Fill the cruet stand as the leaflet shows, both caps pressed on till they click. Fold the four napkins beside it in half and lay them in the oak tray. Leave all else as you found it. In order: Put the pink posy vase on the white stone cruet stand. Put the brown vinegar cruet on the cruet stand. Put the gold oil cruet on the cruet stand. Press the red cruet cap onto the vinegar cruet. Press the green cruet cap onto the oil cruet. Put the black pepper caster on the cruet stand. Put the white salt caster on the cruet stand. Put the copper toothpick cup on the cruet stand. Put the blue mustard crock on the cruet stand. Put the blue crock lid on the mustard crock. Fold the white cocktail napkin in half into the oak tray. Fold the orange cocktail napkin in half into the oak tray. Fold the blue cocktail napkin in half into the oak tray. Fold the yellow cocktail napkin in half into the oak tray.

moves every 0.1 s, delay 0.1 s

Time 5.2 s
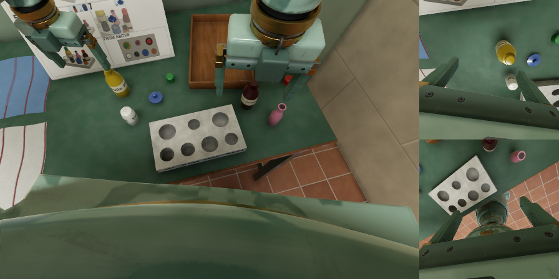C568 R521569301500600500600500491110e592516299 L419593339500600500600500491110e377551282 E505568

hold
E503490
E512464
E523432
E531408
E533402
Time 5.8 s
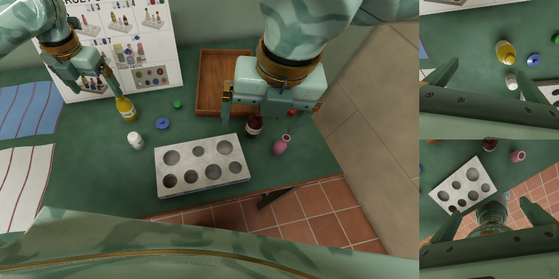C558 R524572296500600500599500485110e596519290 L425596341500600500599500485110e380554285 E508558

E528417
E517448
hold
hold
hold
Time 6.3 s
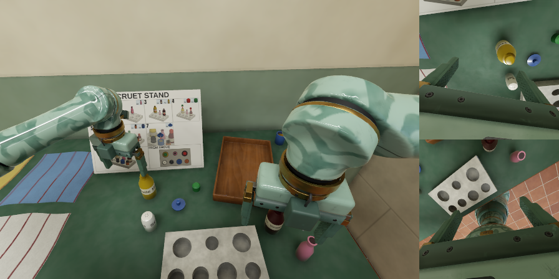C538 R531579288500600500597500474110e602526274 L438603344500600500597500474110e387561294 E515538

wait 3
E503501
E521503
E551508
E584513
E610517
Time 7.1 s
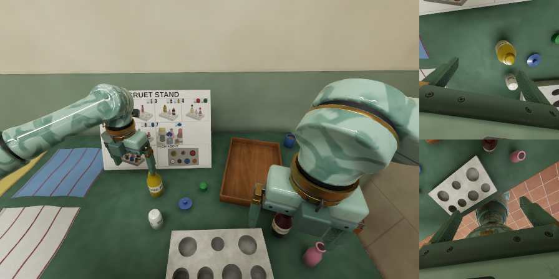C538 R536579285500600500594500466110e605526266 L448603349500600500594500466110e393561303 E520539

E622519
E616518
E594515
E559509
hold
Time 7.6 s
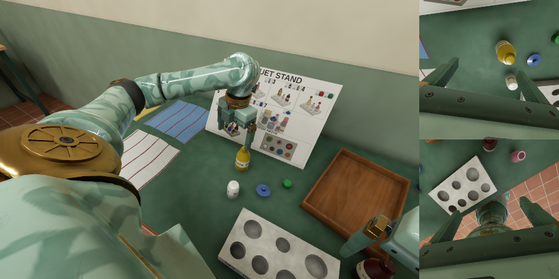C544 R563577256500600500558500419110e608524201 L525601358500600500558500419110e454559352 E554544

hold
hold
hold
hold
hold
L494495503501501497500
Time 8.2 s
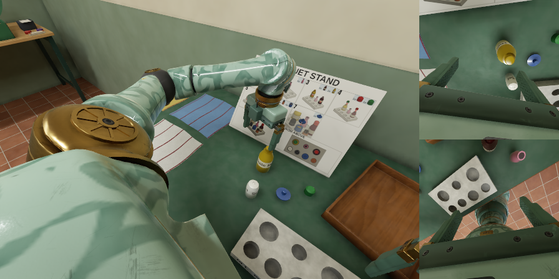C545 R565576250500600500550500413110e605523190 L538601355500600500550500413110e467559356 E560545

L488490507503502493500
L481485511505502489500
R499499499 L475481514506503487500
R499499499 L473479515506503486500
L474479515506503485500
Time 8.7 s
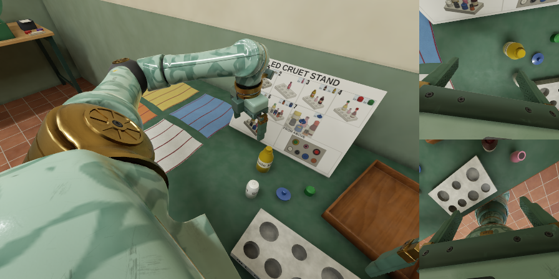C545 R565576250500600500550500413110e605523190 L529593361518598508546498411110e450552355 E560545

L475478515506504485500
L476477515506504485500
L475476515506504485500
L474476516506504485500e464465464
L474477515506503485500
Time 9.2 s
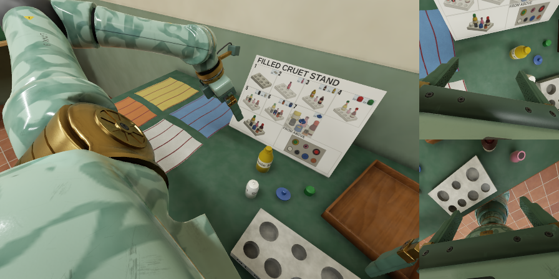C545 R565576250500600500550500413110e605523190 L513580370548586518538498407110e420517338 E560545

L474477516507503485500
L473476516507503485500
L474478514506503486500
L479482511505503488500
L486487509504502492500
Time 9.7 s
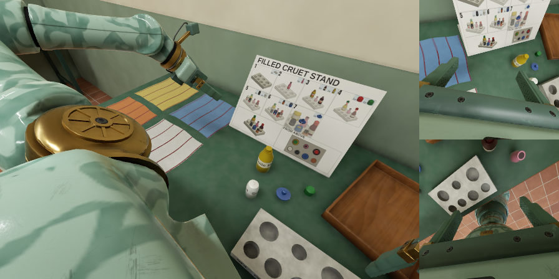C545 R565576250500600500550500413110e605523190 L500569378569569524533499406110e407518324 E560545

L493493505502501496500
L498498501
hold
hold
E498501
E482503
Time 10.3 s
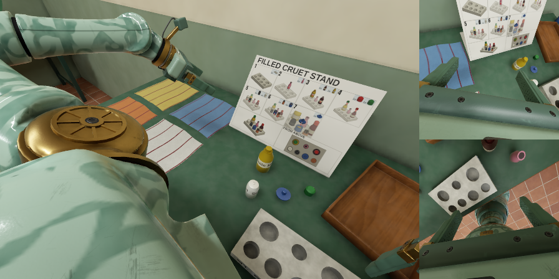C545 R565576250500600500550500413110e605523190 L497566379573564524532500405110e403522320 E560545

E453508
E419514
E394518
E383520
E391519
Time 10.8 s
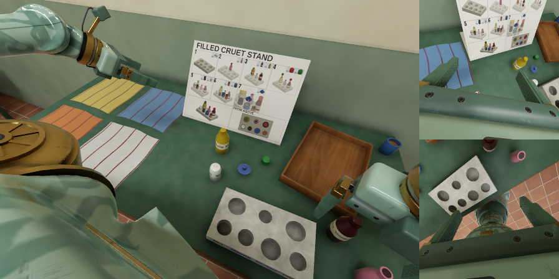C548 R554575272500600500577500436110e612522230 L446565370560564548563500422110e377521281 E540548

E417514
hold
hold
hold
hold
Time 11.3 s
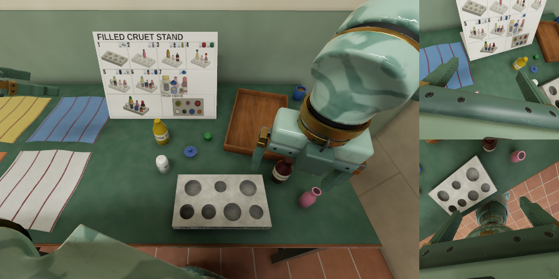C552 R536574288500600500594500466110e605521269 L401564343540564566586500449110e367520236 E519552

hold
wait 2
R506505501500500500490
R512511502500500500479
R520518504
R526523506500500500490
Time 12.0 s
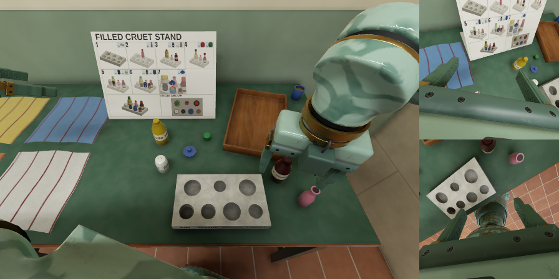C552 R539576289500600500594500467089e607522268 L400564343539564566586500449110e367520236 E519552

R529526506
R530526506500499500490
R530527506
R530527506501500500491
R529526506
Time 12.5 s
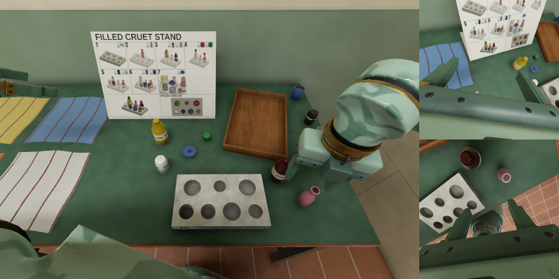C552 R556592293499600499595500467060e619531257 L400564343539564566586500449110e367520236 E519552

R528524506
R522520504500500499500
R515513503
R507506502
hold
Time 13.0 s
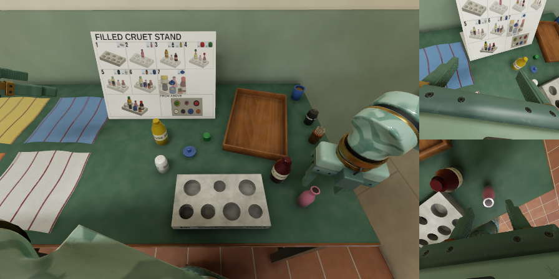C552 R568603296500600500594500467060e623535252 L400564343539564566586500449110e367520236 E519552

hold
hold
hold
R499504499
R498510499500500500497
R497517499
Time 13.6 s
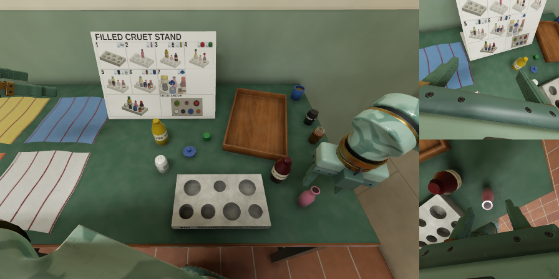C552 R568604296500600500594500467060e623536252 L400564343539564566586500449110e367520236 E519552

R497522499500500500497
R498523499
R499522499
R500522499
R500521499
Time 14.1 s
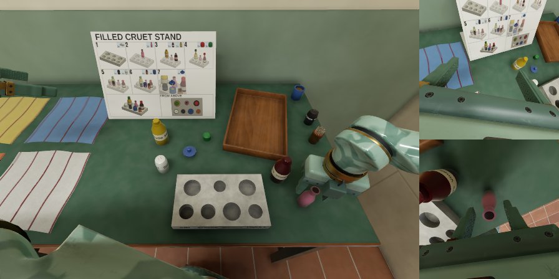C552 R567615296500600500594500467054e621542254 L400564343539564566586500449110e367520236 E519552

R500516499
R500510500500500501497
R500505500500500500497
hold
hold
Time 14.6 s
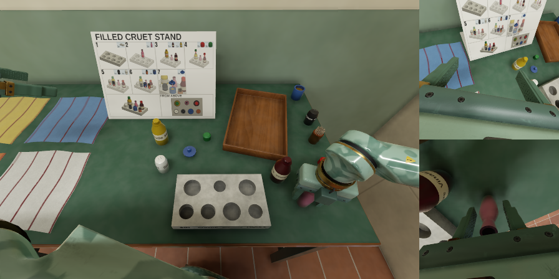C552 R567623296500600500594500467051e621546254 L400564343539564566586500449110e367520236 E519552

hold
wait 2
R500500499500500500495
hold
hold
R500499500500500500495
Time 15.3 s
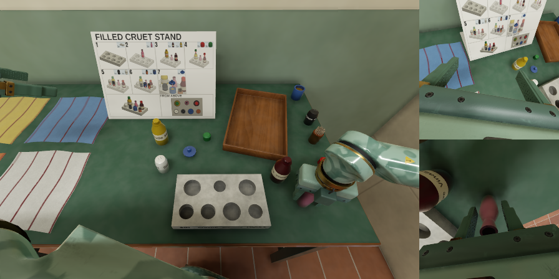C552 R567623296500600500594500467046e621546254 L400564343539564566586500449110e367520236 E519552

hold
R500499500500500500495
hold
R500500500500500500495
hold
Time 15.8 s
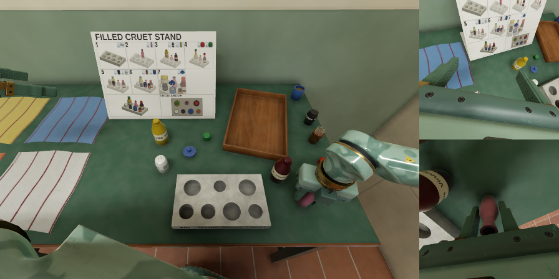C552 R567623296500600500594500467032e621546254 L400564343539564566586500449110e367520236 E519552

R500500500501500500495
hold
R500500500500500500495
hold
hold
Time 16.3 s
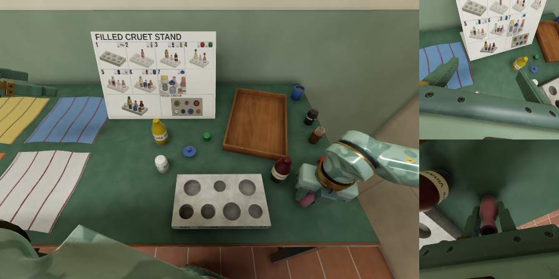C552 R567623296500600500594500467031e621546254 L400564343539564566586500449110e367520236 E519552

R500494500
R500487500
R500478500
R497473499
R488475500
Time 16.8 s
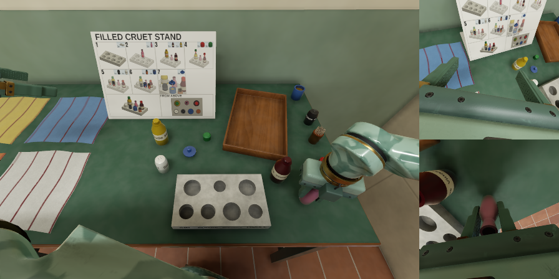C552 R566616296500600500594500467031e621543254 L400564343539564566586500449110e367520236 E519552

R479481502
R468487503
R460492505
R458496505500500501500e474508527
R458498506
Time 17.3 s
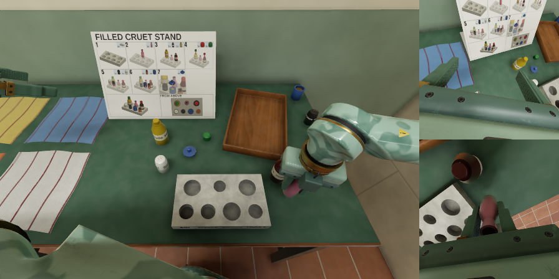C552 R551608297501600500594499467031e614539263 L400564343539564566586500449110e367520236 E519552

R457499507
R457500506
R457500506
R459499506
R460499506
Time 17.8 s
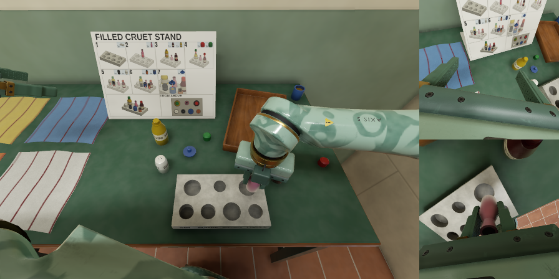C552 R525608302500600500594500467031e592543279 L400564343539564566586500449110e367520236 E519552

R462501506
R470504505
R477507504
R485507503
R492505502
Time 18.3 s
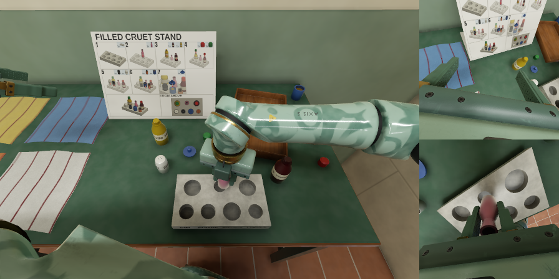C552 R510610304500600500594500467031e579545284 L400564343539564566586500449110e367520236 E519552

R496502500
hold
hold
hold
hold
R500501500e501505499
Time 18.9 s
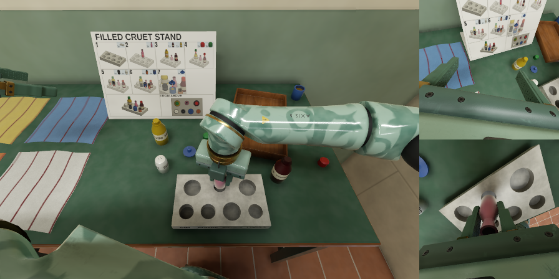C552 R508611305500600500594500467031e576546285 L400564343539564566586500449110e367520236 E519552

R500502500
R501504501
R501505501
R500504500
R500503500
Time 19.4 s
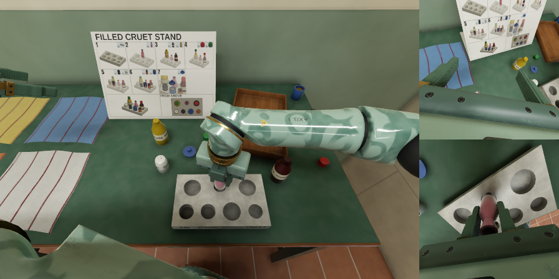C552 R509614305500600500594500467031e576548285 L400564343539564566586500449110e367520236 E519552

hold
hold
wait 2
R500501500
R500502500
R500504499
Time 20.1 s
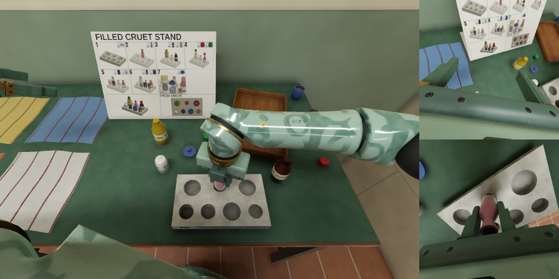C552 R509615305500600500594500467031e576548285 L400564343539564566586500449110e367520236 E519552

R500506499
R500507499
R500506500
R500506500
R500506500
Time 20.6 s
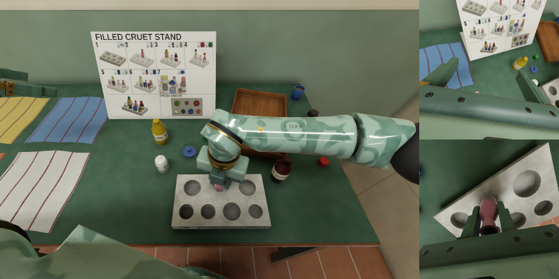C552 R509619305500600500594500467031e576551284 L400564343539564566586500449110e367520236 E519552

R500505500
R500503499
hold
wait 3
R500500500
R500501500
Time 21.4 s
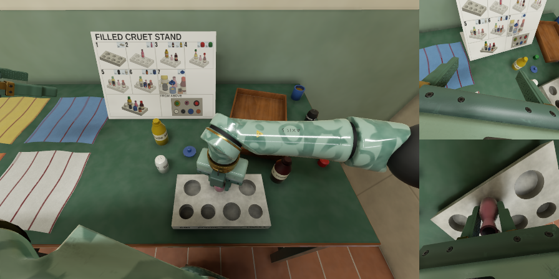C552 R508620305500600500594500467031e576552284 L400564343539564566586500449110e367520236 E519552

R500501500
R500501500
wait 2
R501502500500500500519
hold
R500501500
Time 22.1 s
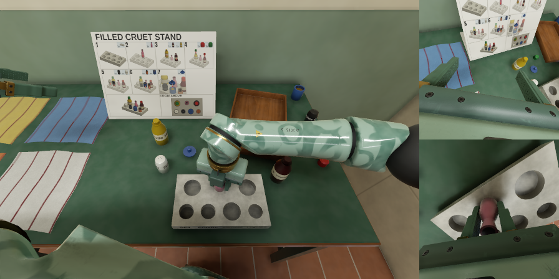C552 R509621305500600500594500467043e575552284 L400564343539564566586500449110e367520236 E519552

hold
hold
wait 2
R500492499
R500482499
R501472500
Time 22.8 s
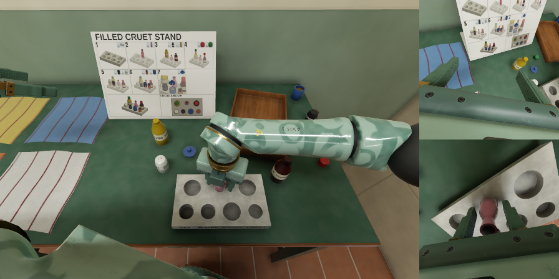C552 R508617305500600500594500467050e576550284 L400564343539564566586500449110e367520236 E519552

R501466500500500500506
R504465501
R509469502500500500511e510483499
R521478504e519489495
R534487506500500500504
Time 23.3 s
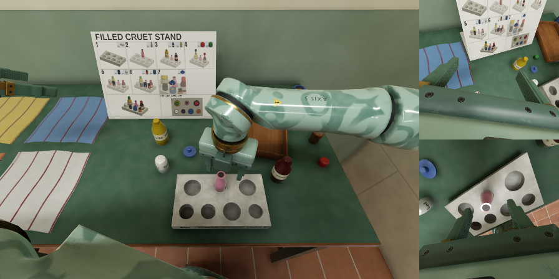C552 R512601306500600500595500467066e579540285 L400564343539564566586500449110e367520236 E519552

R541493508
R544496509
R544498510
R545500510
R544502510
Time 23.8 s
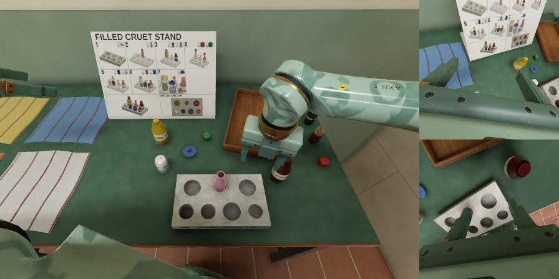C552 R537598311499600500594501467070e599536275 L400564343539564566586500449110e367520236 E519552

R542502510
R535502508
R525501506500500499500
R512500503
hold
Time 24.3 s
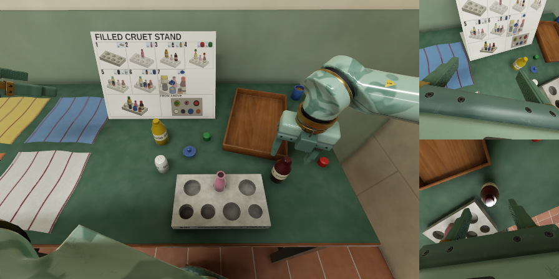C552 R553599315499600500595501467070e608535269 L400564343539564566586500449110e367520236 E519552

hold
R500505500e499507501
R500512501500500500497
R500519501
R500523501
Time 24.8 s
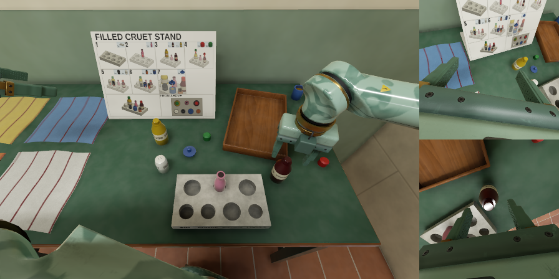C552 R553603316500600500595500467067e608537269 L400564343539564566586500449110e367520236 E519552

R499524500
R500524500500500500497
R500524499
R499523499
R500517500
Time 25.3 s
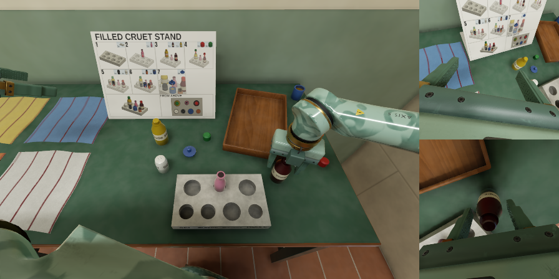C552 R553617316500600500595500467064e606545270 L400564343539564566586500449110e367520236 E519552

R500511499
R500505499
R500502500
R500500500
hold
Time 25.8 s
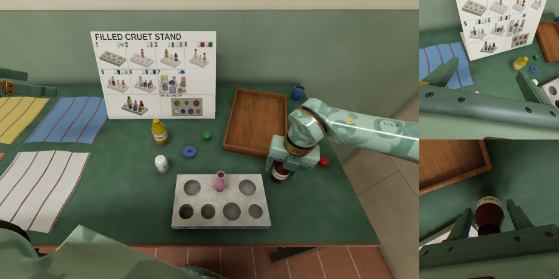C552 R553621316500600500595500467064e605548270 L400564343539564566586500449110e367520236 E519552

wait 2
R500499499500500500493
hold
R500500500500500500493
hold
R500500500500500500493
